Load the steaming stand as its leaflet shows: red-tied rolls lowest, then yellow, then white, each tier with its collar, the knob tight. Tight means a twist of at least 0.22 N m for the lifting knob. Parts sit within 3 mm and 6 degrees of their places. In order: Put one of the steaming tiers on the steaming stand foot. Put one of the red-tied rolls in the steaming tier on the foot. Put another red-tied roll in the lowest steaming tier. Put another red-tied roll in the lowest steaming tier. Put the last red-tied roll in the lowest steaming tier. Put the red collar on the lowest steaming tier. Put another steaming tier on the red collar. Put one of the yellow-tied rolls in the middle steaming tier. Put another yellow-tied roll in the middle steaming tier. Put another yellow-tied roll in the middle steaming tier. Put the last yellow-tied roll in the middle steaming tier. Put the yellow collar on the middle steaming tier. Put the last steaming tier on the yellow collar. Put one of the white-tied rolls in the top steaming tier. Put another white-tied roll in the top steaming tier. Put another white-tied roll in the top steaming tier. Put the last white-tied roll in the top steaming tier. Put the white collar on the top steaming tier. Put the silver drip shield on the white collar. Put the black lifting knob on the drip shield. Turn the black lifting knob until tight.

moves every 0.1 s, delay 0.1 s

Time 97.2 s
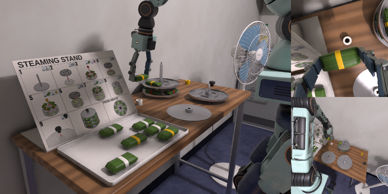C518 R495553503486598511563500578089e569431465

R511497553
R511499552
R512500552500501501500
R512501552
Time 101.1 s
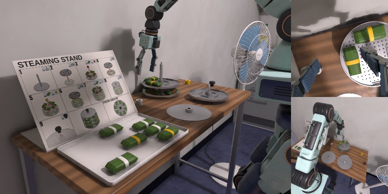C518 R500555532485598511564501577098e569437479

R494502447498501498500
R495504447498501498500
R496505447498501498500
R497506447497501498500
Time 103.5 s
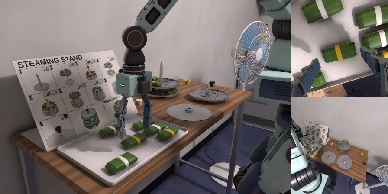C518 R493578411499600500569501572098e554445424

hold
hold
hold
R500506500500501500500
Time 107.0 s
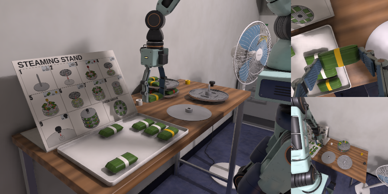C518 R510565464499600500567501574089e568428452

R518496553
R518497553
R517497553
R517497552501499500500
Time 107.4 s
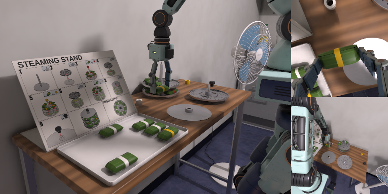C518 R519563490499600499566501575089e574427467

R518498552
R518499553
R518499554500499500500
R518500553
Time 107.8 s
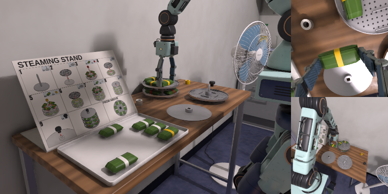C518 R527562513499600500565501576089e577430478

R518501552501499500500
R516503548501499500500
R514505542
R509508527
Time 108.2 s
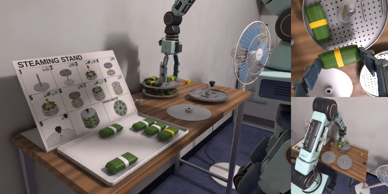C518 R534563535499600500564501577089e580435489

R504510511501499500500
R501507502
R500502500
hold
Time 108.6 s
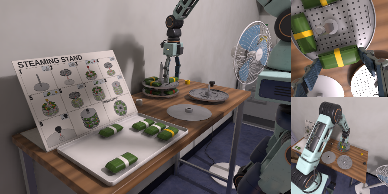C518 R536566540499600500564500577089e579436491

hold
R500505500
R500509501500501500500
R499511501
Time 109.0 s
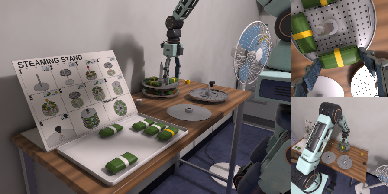C518 R536567540499600501564500577089e579437491

R499509500
R500506499
R500503499500500500514
R500501500500500500507
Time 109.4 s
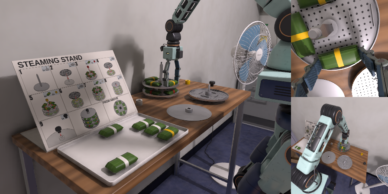C518 R535571540499600500564500577090e578439493

hold
hold
hold
hold
R500494500
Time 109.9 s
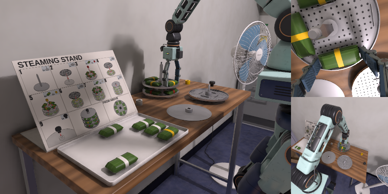C518 R535571540499600501564500577096e577439493

R500487499
R500483493
R498482484500499500503
R496486470
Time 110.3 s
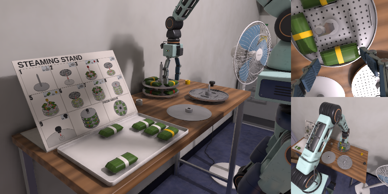C518 R535565538499600501564500577096e580435489

R494492457
R494498450
R493500449
R493502448499499500500
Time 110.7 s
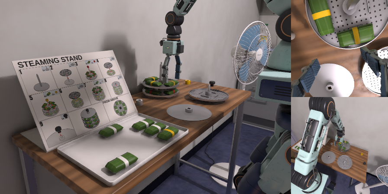C518 R533562520499600501564500577099e579428478

R494503448
R494504449
R493504448
R493505448
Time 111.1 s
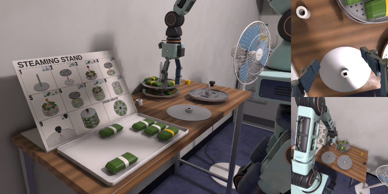C518 R530564497499600500563500578099e578425467

R493505449
R493506448500499500500
R494507448
R494507449
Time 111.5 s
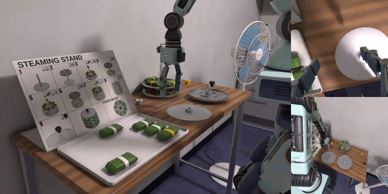C518 R528566477499600501562500578099e576424459

R494508449
R493509448499499500500
R494509449
R493509449
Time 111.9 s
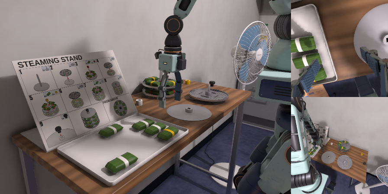C518 R525569454499600500562500579099e572425448

R494510448
R494510453499499500500
R494511458
R497511473
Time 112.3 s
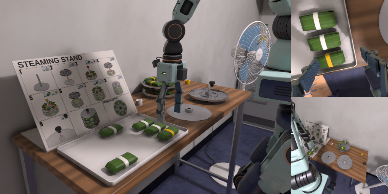C518 R522574430499600500561501579099e567429433

R498510486
R499506495
R500502499
hold
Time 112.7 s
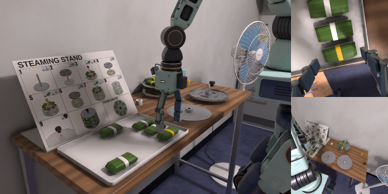C518 R521578424499600499561501579099e565431431

hold
R500506501500501500500
R500513501
R500517501500501500500
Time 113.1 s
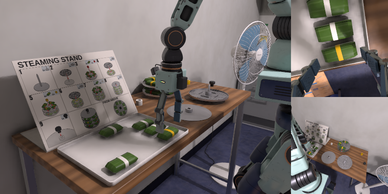C518 R522579424499600499562501579099e563433431

R500517500
R500512500
R500507500
hold
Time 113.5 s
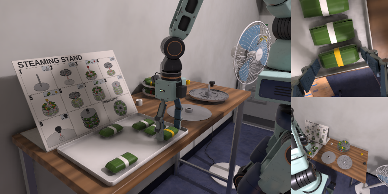C518 R522586425499600499562501578099e560436430

hold
R500500500500500500487
hold
hold
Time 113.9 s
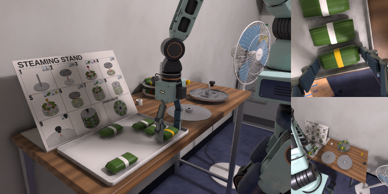C518 R522586424499600499562501578096e560437430

hold
hold
hold
R500494500500500500495
R500487500500499500500
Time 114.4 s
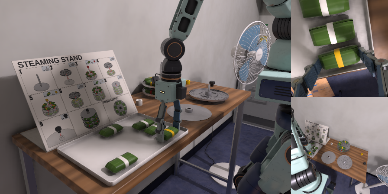C518 R522586425499600499562501578089e560436430

R500483503500496500500
R501482508501492500500
R503481521500488500500
R505482533500484500500
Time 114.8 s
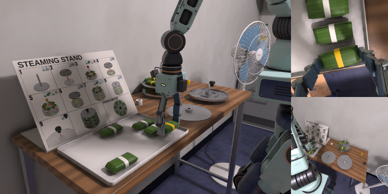C518 R522578427499600500555501583089e565430434

R506483543500483499500
R508484548500484499500
R509485550500485500500
R511486552500485500500
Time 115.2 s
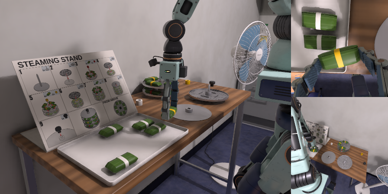C518 R524571446499600499533501594089e572425449

R512487553500485500500
R512489551501486500500
R513489552501487499500
R513490551501487499500
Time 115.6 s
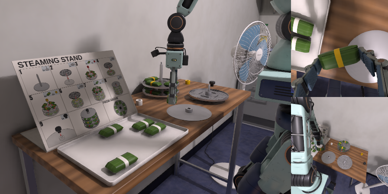C518 R530566469499600500512501599089e580422462

R513491551500487500500
R514491551500487500500
R514491551501487500500
R513492552501487500500
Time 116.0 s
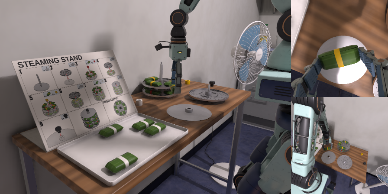C518 R535561492499600500492500600089e587422473

R512493552500487500500
R511494553500486500500
R510495553501486500500
R508495553501486500500
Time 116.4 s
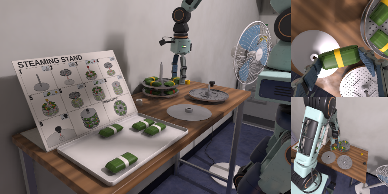C518 R540558515499600499471500596089e592424484

R505496553501486500500
R503498553501486500500
R499500553501485500500
R494501553501485500500
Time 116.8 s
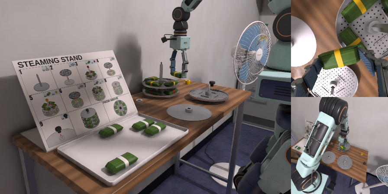C518 R542557538499600500451500587089e594432496

R488504552501484500500
R483507548501483501500
R481512537501484501500
R482516527501486501500
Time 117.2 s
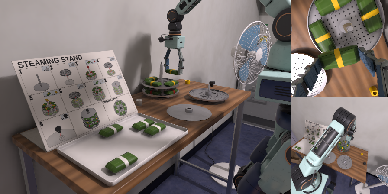C518 R537559560499600500431500573089e591446509

R488516514501490500500
R495513504501495500500
R499507499
R500502499
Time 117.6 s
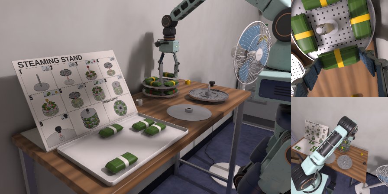C518 R533566565500600500423500564089e589452512

hold
hold
R500505500
R499510500
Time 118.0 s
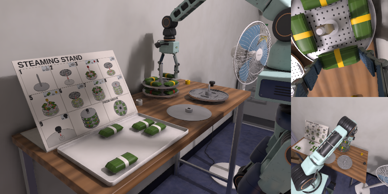C518 R533566565499600500423499564089e589452512

R499511500
R500509500
R500506500
R500504500500500501514
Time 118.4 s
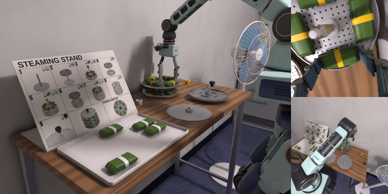C518 R533570565499600500423499564089e588454513

R500502500500500501507
hold
hold
hold
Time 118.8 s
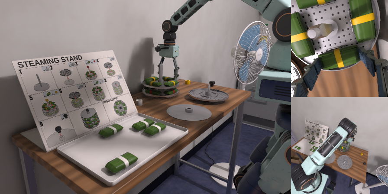C518 R533571565499600500423499564089e588455513

hold
hold
hold
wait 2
R500493500
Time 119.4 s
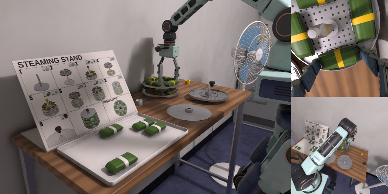C518 R533571565498600500423499564096e588454513

R501487500500500499500
R504481505502500498500
R509480511504500497500
R519486523505500496500
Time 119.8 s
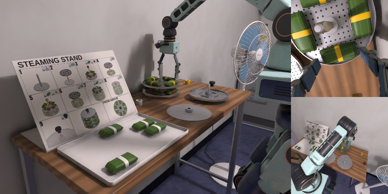C518 R534564567501600503423499564096e589451511

R528495534506500495460
R533504540506500495460
R533507540505500495460
R534509541506500495468
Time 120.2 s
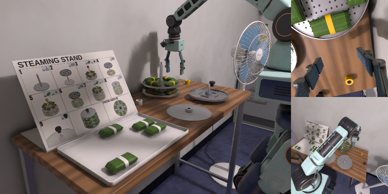C518 R548564583508599512423499564070e591454514

R533512540506500495500
R532514539506500495500
R532516539506500495500
R529517535507500495500
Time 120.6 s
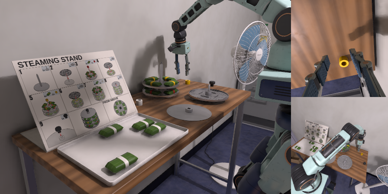C518 R562570600515597519423500564052e593463520

R525517530507500495500
R515515520505500497500
R508512510504500498500
R502507503
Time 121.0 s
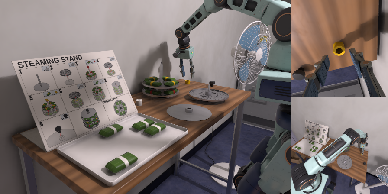C518 R570577610520594526423499564052e592470522

hold
hold
hold
R499505500
R500512501
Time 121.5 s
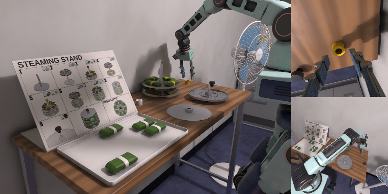C518 R570577610521594527423499564052e592470522

R500517501
R500517500
R500512500
R500507500
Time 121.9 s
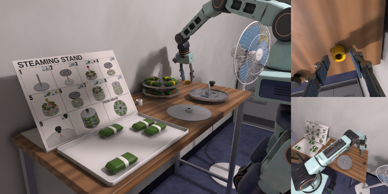C518 R569584610521594527423499564052e591475524

hold
hold
R500500500500500500468
R500500500
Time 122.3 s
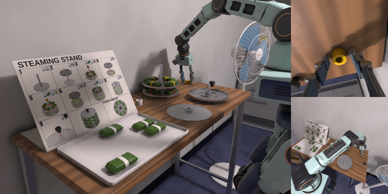C518 R569585610521594527423499564052e591475524

hold
hold
hold
hold
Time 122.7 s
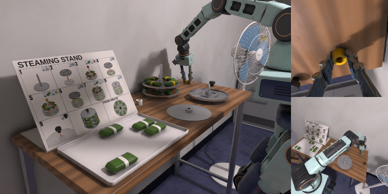C518 R569585610521594527423499564031e591475524

hold
hold
R499493499
R497485497
R490476487
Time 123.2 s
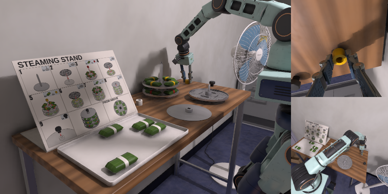C518 R569582609521594527423498564031e591473523

R482471477
R475467470
R473467467499500499500
R472467465
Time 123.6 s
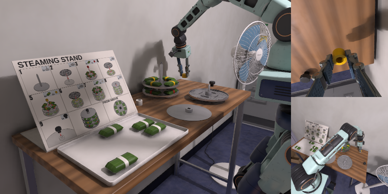C518 R559569598520594528423498563031e587458515

R472468465
R472469465
R471470465
R470470465
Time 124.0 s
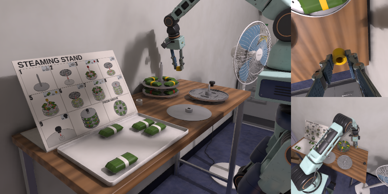C518 R549556584521594527423499563031e584449507

R470471464
R470471463
R470472463
R470474463
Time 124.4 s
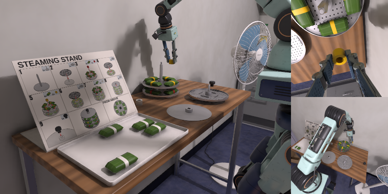C518 R536544568521594527423499563031e580441497

R470477464
R472483466
R476491472
R487503484
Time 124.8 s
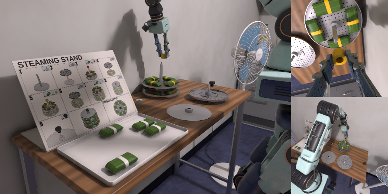C518 R523535553521594527423499563031e577437489

R495510494
R499509500
hold
hold
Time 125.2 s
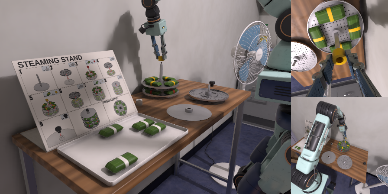C518 R521538550521594526423499564031e574438487

hold
hold
R501504500
R502508500
R501512501
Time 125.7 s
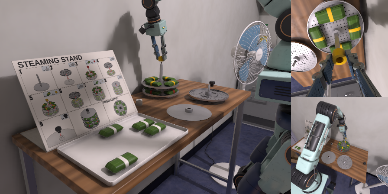C518 R521539550521594526423499564031e574438488

R500514501
R500520500
R500525499
R500531500
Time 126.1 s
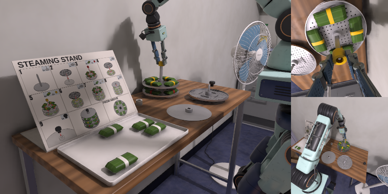C518 R521546550521594526423500564031e573440489

R500533500
R500532500
R500527500
R500518500
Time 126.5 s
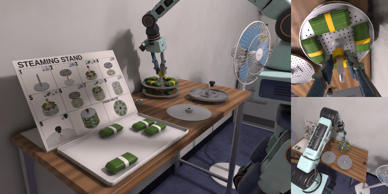C518 R521560550521594526423500564031e569446491

R500510500
R500505500
R500503500500500500515
hold
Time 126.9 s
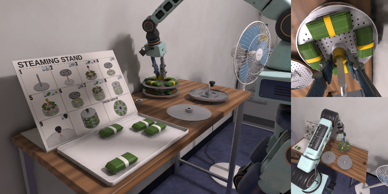C518 R521564550521594526423499564031e567448492

hold
hold
hold
hold
R500494500
